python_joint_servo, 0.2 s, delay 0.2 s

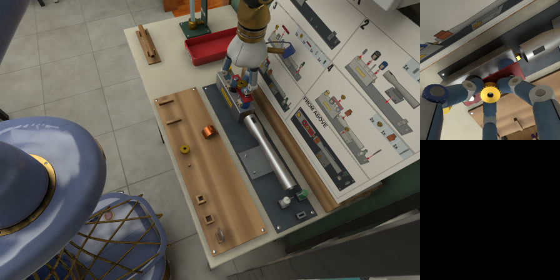R joints -19 50 -33 80 29 59 142, 611 -11 100, 0 0 -100, -95 -31 0, 20, tips 0 -18 146, 16 10 147, -16 9 146. Torso joints 542. Base. Camera 278 -332 593, 29 40 -87, 82 -57 2
arm.servo_j([-0.338, 0.866, -0.583, 1.394, 0.506, 1.028, 2.486])
arm.gripper.move(0.020)
arm.move_thumb(0.000, -0.018, 0.146)
arm.move_index(0.016, 0.010, 0.147)
arm.move_middle(-0.016, 0.009, 0.146)
torso.move(0.542)
base.move(0.000, 0.000, 0.000)

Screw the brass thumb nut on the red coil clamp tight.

arm.servo_j([-0.338, 0.864, -0.583, 1.393, 0.505, 1.030, 2.485])
arm.gripper.move(0.027)
arm.move_thumb(0.000, -0.022, 0.145)
arm.move_index(0.018, 0.012, 0.146)
arm.move_middle(-0.019, 0.011, 0.146)
